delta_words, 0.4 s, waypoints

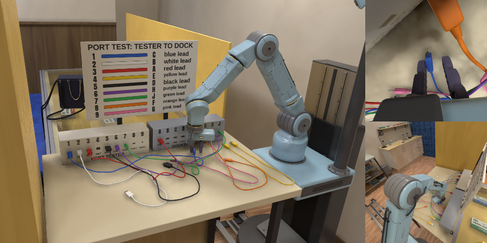R 69 579 1136, -1 99 10, 100 1 2, 25. Base. Camera 599, 2 38 93, 100 -5 0

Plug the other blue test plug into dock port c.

R right 0 close 25 B500500500
